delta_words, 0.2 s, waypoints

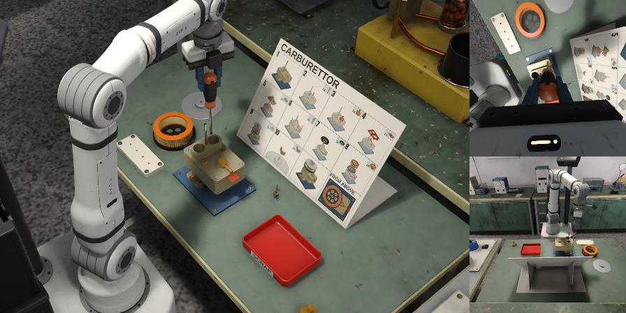R -64 1015 1181, 0 100 -1, 91 1 42, 31. Base. Camera 1292, 0 73 68, 100 0 0

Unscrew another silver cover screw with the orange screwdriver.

R left 1 down 3 near 1 ccw 33 close 31 B500500500
